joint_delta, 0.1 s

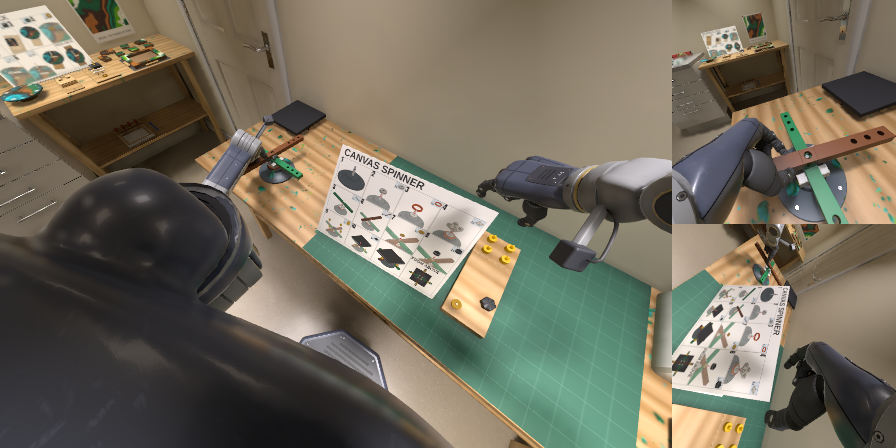R joints 39 78 -61 110 71 -81 -16, 481 -77 334, 38 -13 -92, 31 95 0, 47, tips 15 5 124, 14 89 125, 6 44 74, -10 40 66, -21 39 59. L joints 84 51 -72 71 17 -54 82, 492 638 101, 45 -1 -89, -11 -99 -4, 8, tips 13 -31 124, 15 -63 125, 7 -45 63, -10 -43 56, -22 -42 51. Torso joints 628. Base. Head 34 57. Camera 91 40 675, 44 30 -84, 56 -83 0

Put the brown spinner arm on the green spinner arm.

R500500500500500500500501t500500500i500499500m500500500r500500500l500500499 L499485498484486521502492t507465483i508538480m500501501r500500500l501501500 B500500500
